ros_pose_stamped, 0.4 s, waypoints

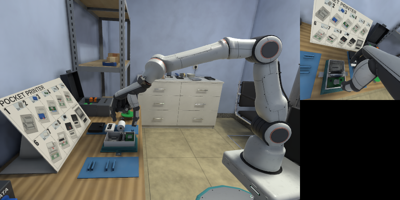R 701 -182 111, 6 9 -99, 81 -59 0, 57, tips 21 12 177, 21 120 178, 9 62 105, -14 57 94, -31 55 84. Camera 741 499 426, -22 -93 -30, -98 22 4
pose: {position: {x: 0.7007, y: -0.1825, z: 0.1106}, orientation: {x: -0.889, y: -0.454, z: -0.047, w: 0.026}}
gripper: {position: 0.0575}
thumb: {thumb_x: 0.0213, thumb_y: 0.0122, thumb_z: 0.1770}
index: {index_x: 0.0211, index_y: 0.1200, index_z: 0.1780}
middle: {middle_x: 0.0086, middle_y: 0.0619, middle_z: 0.1053}
ring: {ring_x: -0.0139, ring_y: 0.0569, ring_z: 0.0937}
little: {little_x: -0.0305, little_y: 0.0555, little_z: 0.0843}

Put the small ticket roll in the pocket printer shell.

pose: {position: {x: 0.6944, y: -0.2190, z: 0.1106}, orientation: {x: -0.961, y: -0.255, z: -0.105, w: 0.018}}
gripper: {position: 0.0535}
thumb: {thumb_x: 0.0219, thumb_y: 0.0142, thumb_z: 0.1770}
index: {index_x: 0.0216, index_y: 0.1182, index_z: 0.1780}
middle: {middle_x: 0.0086, middle_y: 0.0619, middle_z: 0.1063}
ring: {ring_x: -0.0149, ring_y: 0.0569, ring_z: 0.0938}
little: {little_x: -0.0295, little_y: 0.0555, little_z: 0.0843}
